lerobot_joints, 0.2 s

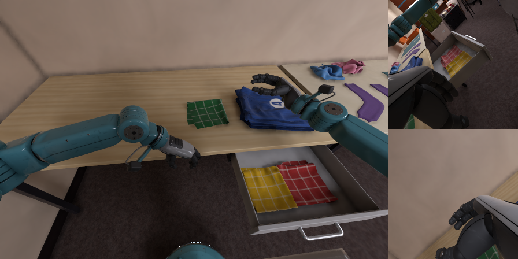R joints 31 62 -29 101 142 -10 12, 587 -266 1051, 34 94 0, 94 -34 0, 50, tips 15 14 124, 21 79 126, 4 79 126. L joints 74 32 -80 112 78 -59 -15, 394 5 883, 0 1 -100, 0 100 1, 40, tips 15 -20 125, 21 -74 126, 4 -74 125. Torso joints 277. Base. Head -6 49. Camera 158 -9 1329, 66 -7 -75, -10 -99 0
{"right_j1.pos": 31.1, "right_j2.pos": 61.7, "right_j3.pos": -28.7, "right_j4.pos": 101.4, "right_j5.pos": 141.6, "right_j6.pos": -9.7, "right_j7.pos": 12.4, "right_grip.pos": 52, "right_thumb_x.pos": 15.0, "right_thumb_y.pos": 14.4, "right_thumb_z.pos": 124.3, "right_index_x.pos": 21.3, "right_index_y.pos": 79.0, "right_index_z.pos": 125.6, "right_middle_x.pos": 4.0, "right_middle_y.pos": 79.0, "right_middle_z.pos": 125.7, "left_j1.pos": 74.1, "left_j2.pos": 31.7, "left_j3.pos": -80.0, "left_j4.pos": 111.9, "left_j5.pos": 78.0, "left_j6.pos": -58.7, "left_j7.pos": -14.6, "left_grip.pos": 41, "left_thumb_x.pos": 14.7, "left_thumb_y.pos": -19.7, "left_thumb_z.pos": 124.8, "left_index_x.pos": 20.9, "left_index_y.pos": -74.2, "left_index_z.pos": 125.5, "left_middle_x.pos": 4.2, "left_middle_y.pos": -74.2, "left_middle_z.pos": 125.5, "t1.pos": 276.6, "forward.pos": 0.0, "left.pos": 0.0, "turn_left.pos": 0.0, "pan.pos": -5.8, "tilt.pos": 48.7}

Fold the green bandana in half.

{"right_j1.pos": 31.1, "right_j2.pos": 61.6, "right_j3.pos": -28.6, "right_j4.pos": 101.2, "right_j5.pos": 141.6, "right_j6.pos": -9.9, "right_j7.pos": 12.3, "right_grip.pos": 52, "right_thumb_x.pos": 14.6, "right_thumb_y.pos": 14.3, "right_thumb_z.pos": 124.3, "right_index_x.pos": 21.2, "right_index_y.pos": 78.6, "right_index_z.pos": 125.6, "right_middle_x.pos": 4.1, "right_middle_y.pos": 78.4, "right_middle_z.pos": 125.6, "left_j1.pos": 74.1, "left_j2.pos": 31.7, "left_j3.pos": -80.0, "left_j4.pos": 111.8, "left_j5.pos": 78.1, "left_j6.pos": -58.7, "left_j7.pos": -14.6, "left_grip.pos": 41, "left_thumb_x.pos": 14.8, "left_thumb_y.pos": -19.4, "left_thumb_z.pos": 124.8, "left_index_x.pos": 20.9, "left_index_y.pos": -74.2, "left_index_z.pos": 125.5, "left_middle_x.pos": 4.2, "left_middle_y.pos": -74.3, "left_middle_z.pos": 125.4, "t1.pos": 276.5, "forward.pos": 51.2, "left.pos": 24.7, "turn_left.pos": 0.1, "pan.pos": -5.8, "tilt.pos": 48.7}
